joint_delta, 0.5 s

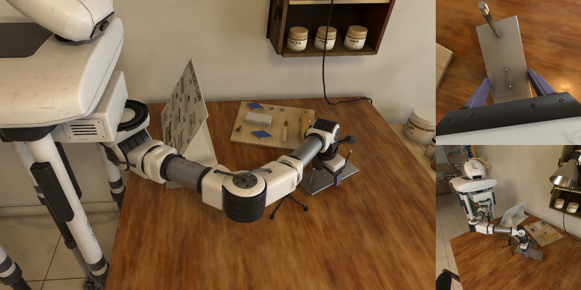R joints 43 96 -94 93 -92 67 24, 855 65 861, 30 15 -94, 45 -89 0, 80. Torso joints 585. Base. Camera 444 -659 1616, 4 76 -65, 100 -5 0

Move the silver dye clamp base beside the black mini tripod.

R489482491522495484450490 B500500500
